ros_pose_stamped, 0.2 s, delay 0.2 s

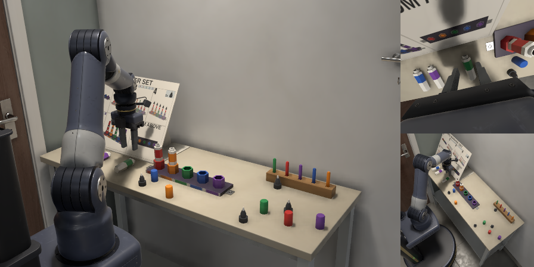R 477 249 78, -2 -1 -100, 4 -100 1, 41. Base. Camera -555 -839 693, 74 56 -37, 59 -81 -3
pose: {position: {x: 0.4772, y: 0.2491, z: 0.0776}, orientation: {x: 1.000, y: 0.019, z: -0.013, w: 0.006}}
gripper: {position: 0.0407}
base: {forward: 0.0000, left: 0.0000, turn_left: 0.000}

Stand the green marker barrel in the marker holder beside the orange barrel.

pose: {position: {x: 0.4767, y: 0.2514, z: 0.0566}, orientation: {x: 1.000, y: 0.023, z: -0.021, w: 0.001}}
